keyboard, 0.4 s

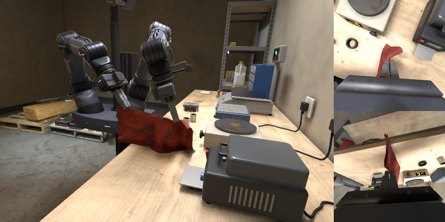R -144 169 666, 53 81 -25, 42 1 91, 2. L 36 192 608, 33 94 0, -1 0 -100, 2. Camera 321, 1 27 96, 100 -3 0

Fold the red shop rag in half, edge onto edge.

R> a24 f54 s41 l2 z3 L> a20 f45 s42 e5 j4 z3
